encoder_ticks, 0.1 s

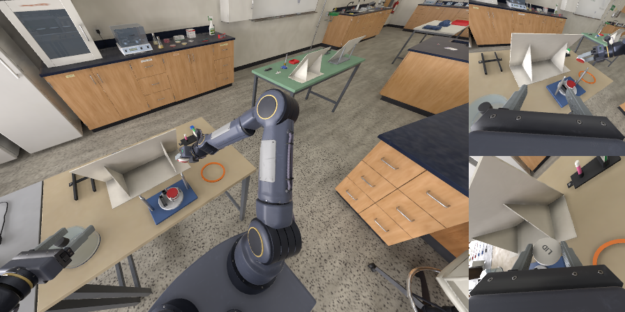R joints 19 37 20 105 27 1 156, 595 -155 149, 63 38 -68, -9 -83 -55, 55. L joints 41 5 9 130 77 44 49, 429 244 246, 70 -56 -44, -57 -81 12, 78. Torso joints 591. Base. Head -37 49. Camera 35 -47 743, 52 -40 -75, -61 -80 0
2267,2475,2270,3245,2352,2056,3822,55,2513,2104,2145,3528,2927,2554,2600,78,591,0,0,2048,1623,2601

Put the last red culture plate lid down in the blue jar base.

2274,2430,2316,3281,2518,2147,3778,45,2505,2119,2158,3522,2959,2586,2596,75,591,0,0,2048,1624,2601
